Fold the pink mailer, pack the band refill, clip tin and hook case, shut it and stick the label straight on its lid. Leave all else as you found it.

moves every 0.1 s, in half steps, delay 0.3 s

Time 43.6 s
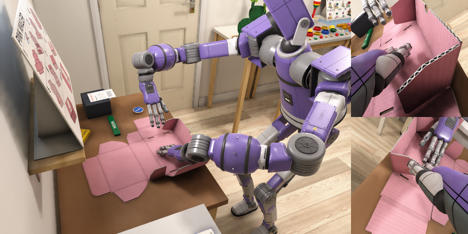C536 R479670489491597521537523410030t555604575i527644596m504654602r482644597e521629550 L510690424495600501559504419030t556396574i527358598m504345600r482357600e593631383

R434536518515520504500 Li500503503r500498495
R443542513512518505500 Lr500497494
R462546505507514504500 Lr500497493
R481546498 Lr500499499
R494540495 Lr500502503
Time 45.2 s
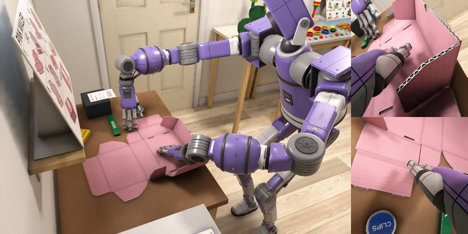C536 R457678497495591541511542410029t555604575i527644597m504653602r482644597e518623532 L510690423496600501559503419031t556396574i527357597m504344599r482355597e593631383

R501494493498500499500
R501488493491498498500m502504496
R502482491487498497500m503505495 Lr500501501
R505480488483498496500m503505494 Lr500500501
R506482487480498496500m504508491 Lr500501502
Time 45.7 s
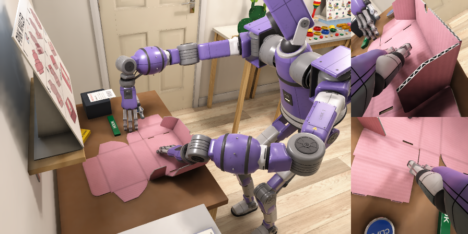C536 R459677495495591540511540409028t555604575i527644597m503649606r482644597e518623532 L510690423496600501559504419031t556396574i527357597m504344599r482355597e593631383

R499496504478498498500m504509490 Lr500500501
R488514527480500496500m505510489 Li500503503
R485540534483502496500m504507490 Lr500499499
R487558528484504497500m500501498
R494560513486504499500m498500500 Lr500501500
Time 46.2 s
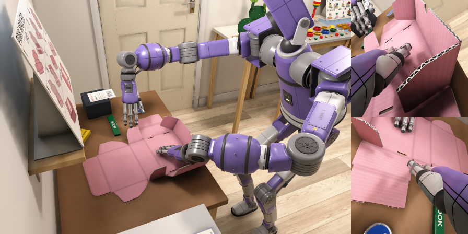C536 R459674495496597525512525404030t555604575i527644597m505654602r482644597e518624538 L510690423496600501559503419031t556396574i527357597m504344599r482355597e593631383

R499548502488502498500 Lm499531525r500500499
R504530480488500498500 Lr500500499
R509516461488500498500 Lr500501501
R510496456490498500500
R511480458493494499500i500500499m500501499 Lr500501501
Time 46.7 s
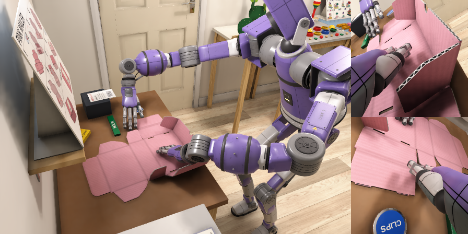C536 R458685499499599512510512401030t555604575i527644597m505654601r482644597e520631541 L510690423496600501559503419031t556396574i527357597m504344599r482354596e593631383

R514470455496486499500i502504495m502502498 Li501503504
R515470450496482499500i504504494
R511474455496482499500i503504496m502503496 Li501502503
R513486456496482499500i502502497m500502497
R515500453500484500500i501501499m500502497 Li500503503
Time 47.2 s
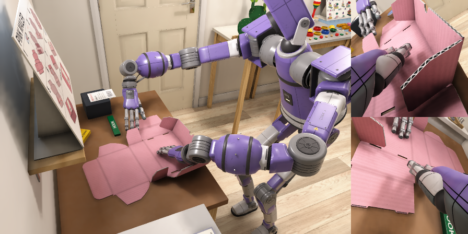C536 R461682489499600504515505401029t555604575i526642598m504653603r482644597e521632540 L510690423495600502559504419030t556396574i527357597m504345600r482355597e594631382

R515510450504486501500i499499501m501501498e495490465 Li500504504
R514518452509488502500m501499500
R510520462512492502500m502499501 Li500502502
R504502485509496502500
R494474513507500501500m502499502 Li500502501
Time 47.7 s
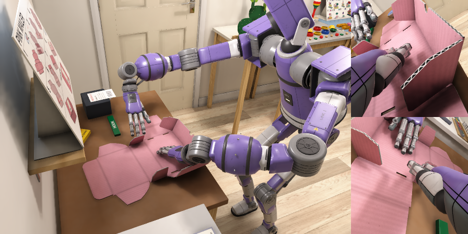C536 R465680477498600504528504404030t555604575i528644596m503654601r482644597e519630532 L510690423495600502559504419030t556396574i527357598m504345600r482355597e594631382

R485444540509500502500m501499501
R486428555510500503500m501500500 Li500501501m500530524
R493438575512502505500m500501499 Li500503503
R503460588513502503500m499501499
R510480599516504503500 Li500502503
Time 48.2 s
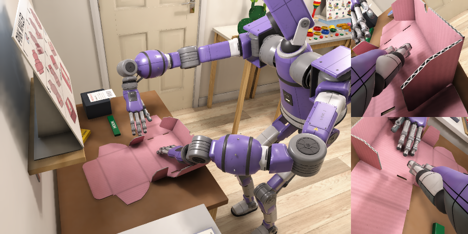C536 R465673479496599512530513405029t555604575i527644596m505652603r482644597e519627530 L510690423495600502559504419030t556396574i527357597m504345600r482355597e594631382

R516490601517504504500 Li500503504
R520504602519506502500 Li500502503
R520512599519506502500 Li500501502
R521524595516506503500e527498577
R520532589516506503500 Li500501501
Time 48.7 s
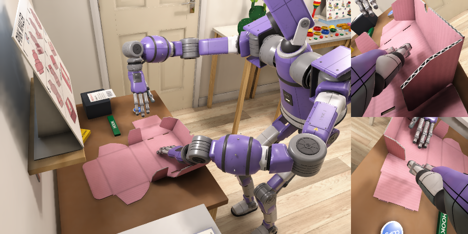C536 R468665503492596525526526407030t555604575i527644596m504653602r482644597e520624550 L510690423495600502559504419030t556396574i527357598m504345600r482355597e594631382

R519538581514506501500 Li499504504
R515540564513504500500 Li500501501
R508542535507502501500
R502544510 Li500500499m500530523
R500530497 Li500500499
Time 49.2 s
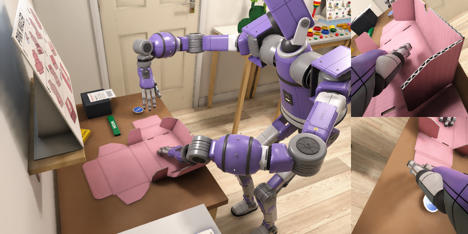C536 R474671527491592539520540411030t555604575i527644596m504653602r482644597e528625569 L510690423495600502559504419030t556396574i527358599m504346601r482355597e594631382

Li500500499
Li500500498
R497504500 Li500500498
R497504497 Li500500497
R496504489503498500500 Li500499496
R494502479503496500500 Li500499496
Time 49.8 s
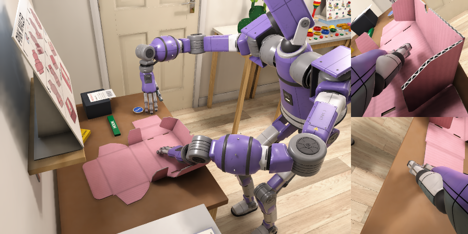C536 R475677530491591541520542411030t555604575i527644596m504653602r482644597e530627572 L510690423495600502559504419029t556396574i527358599m504346601r482355597e594631382

R493504474500496500500 Li500500498
R492504472500496500500 Li500501502m501530524
R494498482498496499500
R496494489497498497500
R498486493494500498500 Li500501502
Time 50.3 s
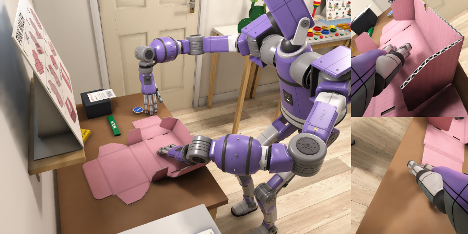C536 R474677526490591541521542412029t555604575i527644596m505651604r482644597e529627570 L510690423495600501559504419030t556396574i527357595m504345600r482355597e594631382

R499480492490500497500m499505495
R503478490487500497500m500506494 Li500500501
R506478484485500496500 Li500501502
R509480479483500496500
R510482475481498495500m501510489 Li500500501
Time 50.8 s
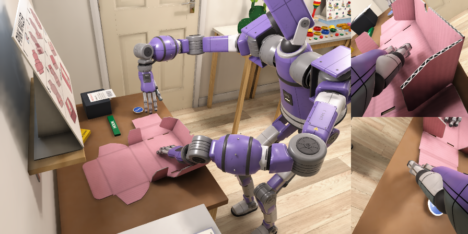C536 R474674525491593536523537410026t555604575i527644596m504647609r482644597e528627569 L510690423495600501559504419030t556396574i527357597m505345600r482355597e594631382

R513484469484498494500m501513487 Lm500529524
R514488467487498494500m502514485 Li500499500
R506498484491498495500m502515484
R490514510497500497500m501512486
R473524540496500499500m500500499 Li500501501
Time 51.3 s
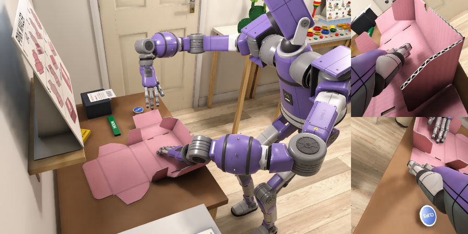C536 R477668520494597523524524406025t555604575i527644596m504644611r482644597e529626572 L510690423495600501559504420031t556396574i527356597m504345600r482355597e594631382

R467542553494500498500m499496505 Li499500500m500531525
R472560544494500498500m499497504e504512501 Li500501501r500500501
R480572530494500498500e503512500 Li500500499
R487560515496500499500m500501498e504514498 Li500501500
R492542506497500500500m500502498 Li500500499
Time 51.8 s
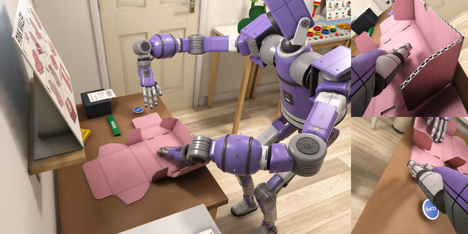C536 R474674526496599517525517405030t555604575i527644596m505653603r482644597e530628572 L510690423496600501559504419031t556396574i527356597m504345599r482355597e594631382

R497522500 Li500501500
Rm500502498 Li500499498
Li500499498
Rm500502497 Li500499497r500500499
R497502497m500502498 Li500499497
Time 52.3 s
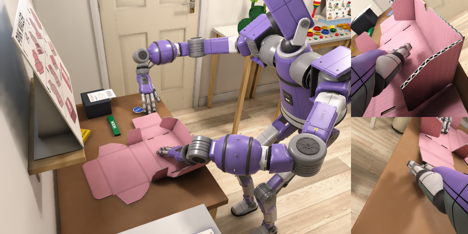C536 R472685529496599513525514404030t555604575i527644596m504654602r482644597e531631572 L510690423495600502559504419030t556396574i527357597m505345600r482355597e594631382

R499504486498500499500m500500499 Li500498496
R502506473496498499500m500498502 Li500498495m500531524
R504510457493496496500 Li500498495r500500501
R503510446491496495500 Li500497494
R496506435491496498500 Li501496492
R488500433493494499500 Li501496492
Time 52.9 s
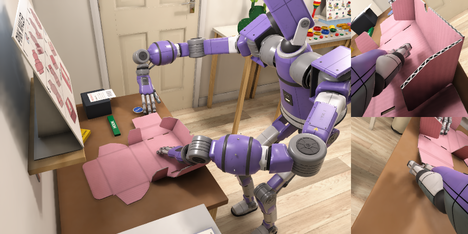C536 R472685526497599512525513404030t555604575i527644596m504654601r482644597e531632571 L510690423495600501559504419031t556396574i527356597m504345600r482355597e594631382

R484494435494492498500 Li501498497m500530524r500499499
R485488436497492497500 Li500501500
R490480437497494497500 Li500501501r500501500
R498476439
R510472444 Li500501501
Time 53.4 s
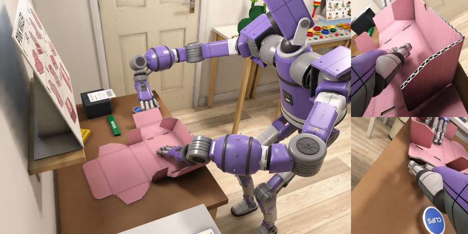C536 R472686511498600505530505405029t555604575i527644597m504653602r482644597e527634561 L510690423495600501559504419032t556396574i527353593m504345600r482354597e594631382

R519470446499500502500m500502498 Li500500499
R524476445 Li500501500
R526484446m500503497e498496496
R522492454m500503496 Li500500499
R514498470 Li500500498
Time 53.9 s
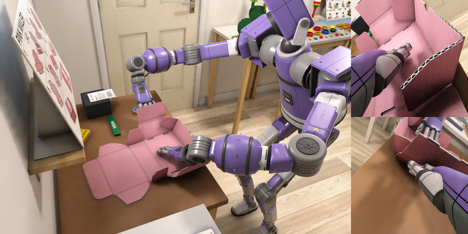C536 R473679496499600504533504406029t555604575i527643597m504652604r482644597e524633554 L510690423495600501559504419030t556396574i527356597m504345600r482355597e594631382

R500502497m500505493 Lm499529524
R486506527498498499500m501506493 Li500500498
R469506557m501507492 Li500499497
R458504579498500499500 Li500499497
R452492587503500500500 Li500499497
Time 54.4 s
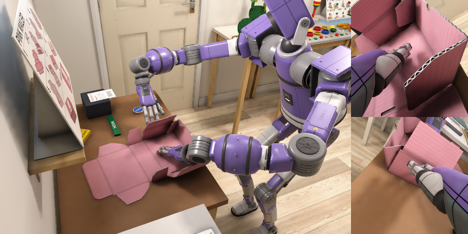C536 R478676488499600504533504406028t555604575i527644597m503650606r482644597e523633553 L510690423495600502559504419030t556396574i527357597m504345600r482355597e594631382

R454476581506500502500m500499501 Li500498496m500530524
R464454569510502503500m500498503 Li501497494
R478438555513504503500m500497503 Li501497494
R489428532513502503500m500498502 Li501496492
R494426508510500503500 Li500498496m500531524
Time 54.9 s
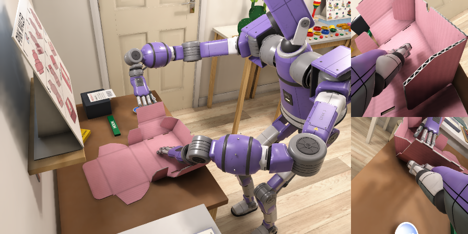C536 R469674506498600504533504406031t555604575i527644597m504656598r482644597e523629556 L510690423495600501559504419031t556396574i526356596m504345599r482355597e594631382

R494436469504494501500 Li500500499
R493448440497488497500e478462448 Li500501501
R491468436495488496500e482472444
R491476451494490498500 Li501500500m500530524
R495492475 Li500501500m500529524
